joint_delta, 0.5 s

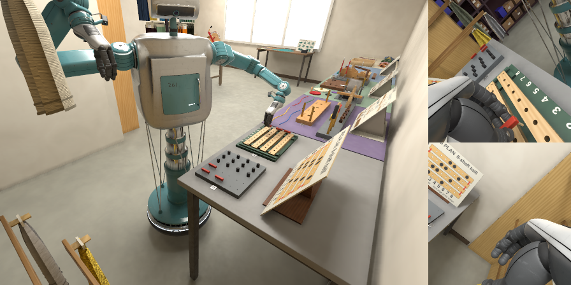R joints 70 75 -15 127 -84 103 -150, 356 -330 433, 0 0 -100, 95 30 0, 33, tips 15 23 124, 24 71 125, 6 70 125. L joints -45 66 34 97 112 -67 -88, 273 479 69, 1 -1 -100, -39 92 -1, 5, tips 15 -35 124, 24 -56 125, 6 -56 126. Torso joints 358. Base. Camera 1105 -369 595, -75 43 -50, 48 88 4

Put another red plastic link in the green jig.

R502499499500499502500499t500500500 L499486531342530403355495t501489497i499505498m500505498 B500500500
